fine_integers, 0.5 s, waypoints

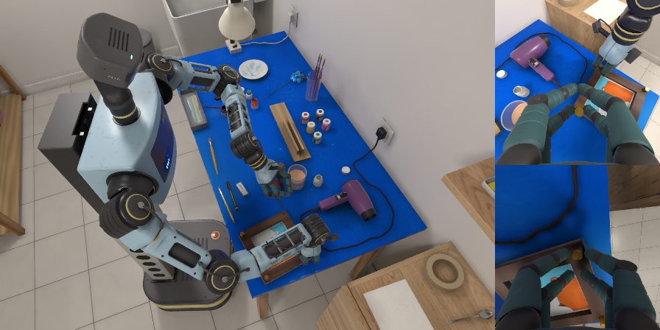R 530 -180 41, -1 3 -100, 15 -99 -3, 21, tips 19 -19 131, 19 18 131, -19 12 131, -19 -13 130. L 461 -20 189, 57 -35 -74, -53 -85 0, 0, tips 18 6 131, 19 -7 131, -19 -12 131, -19 16 131. Base. Camera 374 -581 1185, -3 56 -83, 100 -2 -5
53002,-18025,4124,-31055,-2379,120,2068,1863,-1912,13100,1857,1776,13131,-1857,1223,13058,-1857,-1260,13047,46115,-2019,18945,26597,-7570,10203,0,1841,630,13078,1857,-702,13059,-1857,-1159,13108,-1857,1632,13094,0,0,0

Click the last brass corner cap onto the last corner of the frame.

52921,-17984,5473,-31131,-2400,-1486,2351,1862,-1977,13096,1857,1964,13130,-1857,1925,13061,-1857,-1951,13139,46080,-2048,18969,26595,-7569,10205,0,1841,478,13014,1857,-404,12925,-1857,-664,12943,-1857,1120,12930,1,21,2
